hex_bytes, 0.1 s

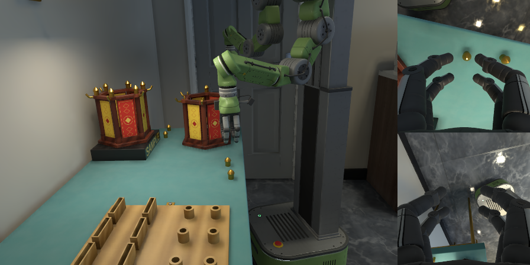R 193 263 1972, 0 100 0, 96 0 -27, 51, tips 18 -33 147, 18 33 147, -18 32 146, -18 -32 146. L 89 355 1015, 1 100 0, 7 0 -100, 32, tips 18 24 147, 18 -24 147, -18 -24 147, -18 24 147. Base. Camera 455, -2 31 95, 100 6 0

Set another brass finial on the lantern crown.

80080080080080080099780080080080080080080080080080080080080D80488D8058196DBBEA800800800800800800800800800800800800800800800
